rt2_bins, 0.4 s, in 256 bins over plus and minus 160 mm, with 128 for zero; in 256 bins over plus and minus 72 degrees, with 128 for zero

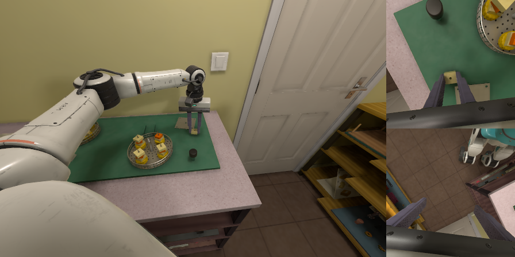R 400 -299 263, 0 0 -100, 0 100 0, 128. L 559 292 28, 0 0 -100, -44 90 0, 29. Base. Head 32 39. Camera 143 45 432, 66 41 -63, 52 -85 0

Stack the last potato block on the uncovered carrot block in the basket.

0 128 128 128 128 128 128 0 88 161 164 128 128 146 205 128 128 128 128 128
